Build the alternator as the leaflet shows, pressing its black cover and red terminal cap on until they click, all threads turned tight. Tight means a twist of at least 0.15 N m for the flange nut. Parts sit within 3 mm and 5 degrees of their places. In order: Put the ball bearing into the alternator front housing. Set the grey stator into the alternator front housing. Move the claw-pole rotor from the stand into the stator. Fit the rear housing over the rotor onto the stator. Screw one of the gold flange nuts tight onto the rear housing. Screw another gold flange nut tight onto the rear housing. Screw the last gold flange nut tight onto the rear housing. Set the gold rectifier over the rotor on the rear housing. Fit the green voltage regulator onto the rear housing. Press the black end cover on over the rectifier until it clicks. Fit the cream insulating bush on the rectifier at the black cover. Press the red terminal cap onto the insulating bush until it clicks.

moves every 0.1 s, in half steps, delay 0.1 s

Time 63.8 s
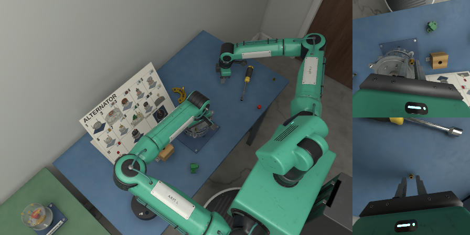C561 R558822491499600500504500400025e646741470 L517790399499600500418499442018e460725325

L501498496500386500500
L503500496500386500500
L501498496500388500500e508474499
L501498496502388500500
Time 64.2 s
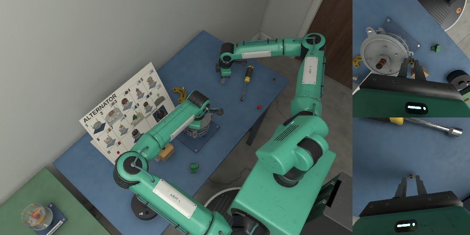C561 R558822491499600500504500400025e646741470 L517790399499600499488499401018e462720325

L501498496502388500500
L500498498500388498500
L500498498500386498500e514470502
L500498498500386500500
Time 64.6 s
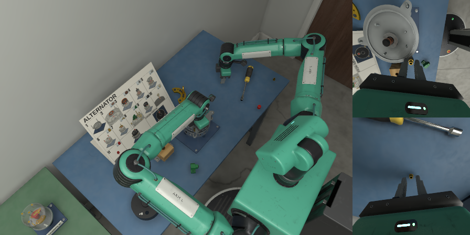C561 R558822491499600500504500400025e646741470 L517790399500600500565500424018e464714325

L501498496500388500500
L501498496500388500500
L501498496500388500500e522466503
L501498496500388500500
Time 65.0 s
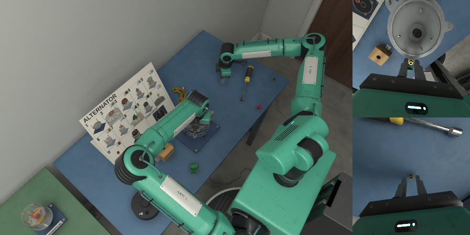C561 R558822491499600500504500400025e646741470 L517790399500600500600500498018e467707325

L500498498500388500500
L500498498500388500500
L500498498500386500500
L503498496500386500500e535458507
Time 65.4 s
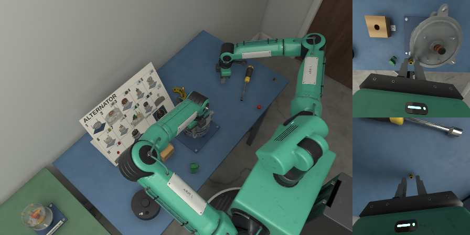C561 R558822491499600500504500400025e646741470 L517790399500600500569499572018e472699325

L501498496500388500500
L501498496500392500500
L500498498500408500500
L498498498500428500500
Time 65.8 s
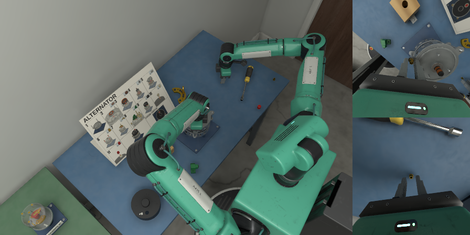C561 R558822491499600500504500400025e646741470 L517790399500600501496499600018e480689325

L498498498500460500500
L501498496500486500500
L501498496
L501498496500500500482
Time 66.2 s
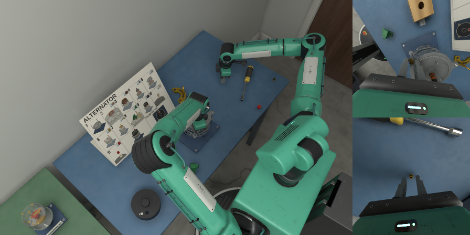C561 R558822491499600500504500400025e646741470 L517790399500600501470499596018e484686326

hold
hold
hold
L501498496500508500500
